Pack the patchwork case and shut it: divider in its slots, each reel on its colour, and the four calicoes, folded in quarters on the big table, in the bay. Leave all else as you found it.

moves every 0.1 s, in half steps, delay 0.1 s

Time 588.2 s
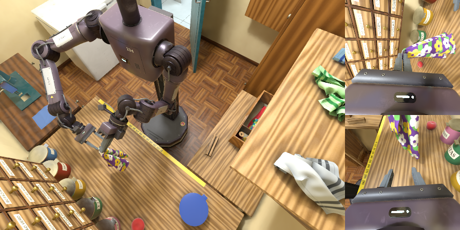C566 R386722308567561457449496414050e334641406 L419657285448550431527587542003e483698359

R531460480496478484500
R531458478497476482500
R531456478495476480500
R531456478495476482491
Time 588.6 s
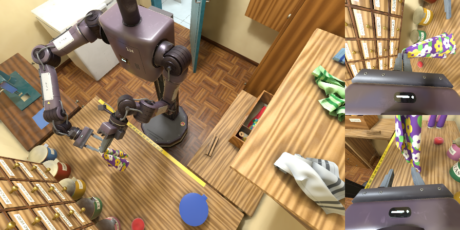C566 R392713302580551469464499407044e337640398 L419657284448550431527587542003e483698359

R528460483496478484500
R523464486497482487500
R517474490497488489500
R512484495498492493500
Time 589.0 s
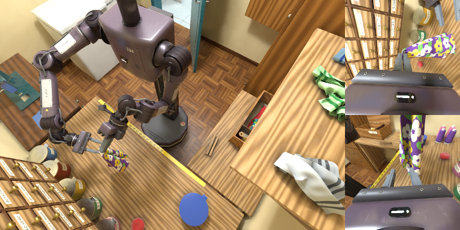C566 R397705298590540480479500402039e343640388 L419657284448550431527587542003e483698359

R506492500
hold
hold
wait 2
R508502502500500500497
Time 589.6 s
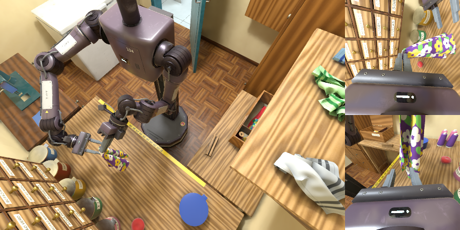C566 R398704297591538482481500402039e345640386 L419657284447550431527587542003e483698359

R512508501501500502493
R516512501501500504500
R520512502500500506492
R525514501500500506500
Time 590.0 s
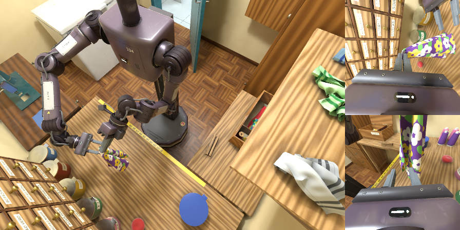C566 R401706297590540483481500402031e346640385 L419657284448550431527587542003e483698359

R527514499501500504500
R530514498501500502500
R528512496
R524510496499500502500
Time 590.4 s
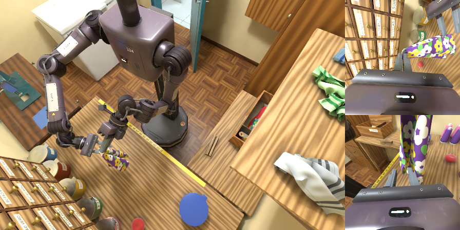C566 R406709297589542483481500402031e348642383 L419657284447550431527587542003e483698359

R521506500
R514504502
R508502502
R504500501
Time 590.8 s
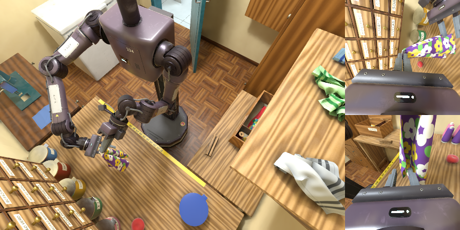C566 R410711296589543483481500402031e349643382 L419657284447550431527587542003e483698359

hold
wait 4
R501498504
hold
hold
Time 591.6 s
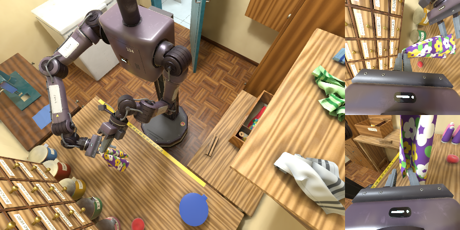C566 R410711296589543483481500402031e350643382 L419657284447550431527587542003e483698359

hold
R501498502499500502469
hold
hold
hold
